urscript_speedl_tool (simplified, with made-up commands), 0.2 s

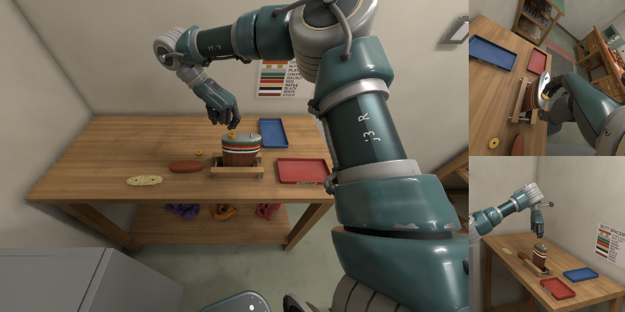R -33 338 437, -2 100 0, 96 2 -28, 35, tips 15 22 124, 23 73 125, 6 72 125, -10 40 66, -21 39 59. Base. Head -18 48. Camera 1365, 1 75 66, 100 -1 0

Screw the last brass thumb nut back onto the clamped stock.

speedl(in_tool([0.003, -0.029, 0.000, 0.02, -0.01, -2.03]), a=5)
rq_move(162)
set_thumb([0.000, 0.000, 0.000])
set_index([0.000, 0.000, 0.000])
set_middle([0.000, 0.000, 0.000])
set_ring([0.000, 0.000, 0.000])
set_little([0.000, 0.000, 0.000])
set_base([0.000, 0.000, 0.00])
set_head([0.00, 0.00])
